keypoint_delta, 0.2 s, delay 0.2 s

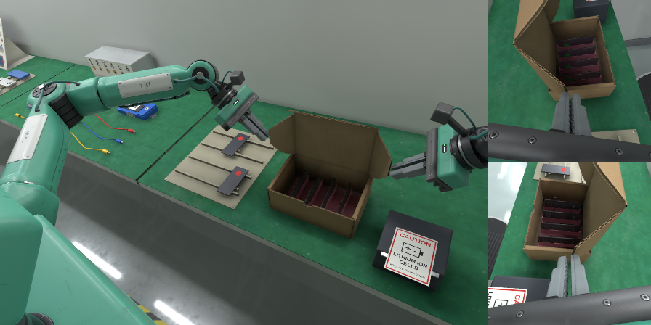R 244 481 421, -58 71 40, 35 -22 91, 6. L -27 480 590, 61 71 -35, -67 22 -71, 3. Base. Camera 1449, -11 69 71, 99 16 0

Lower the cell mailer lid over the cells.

R540498528486521442513480556 L508498548454522462548479539 B500500500
